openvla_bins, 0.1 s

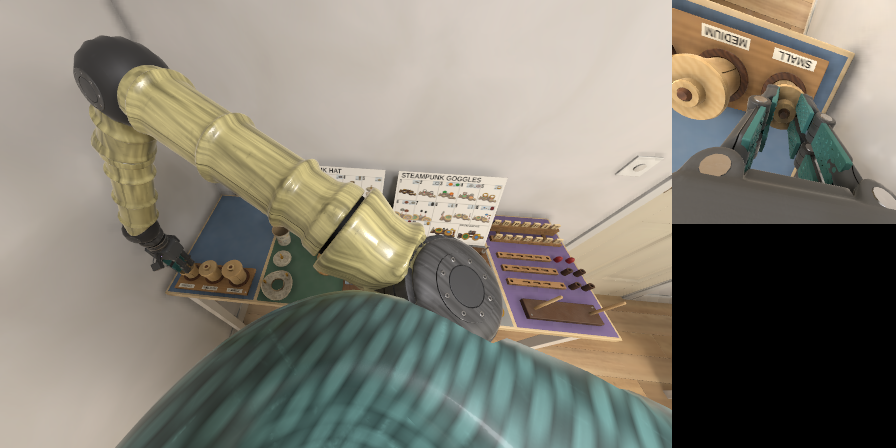R -575 155 846, 0 61 79, -100 -8 6, 22. Base. Camera 850, 0 -61 -79

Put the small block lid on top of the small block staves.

128 128 128 128 128 128 86 128 128 128
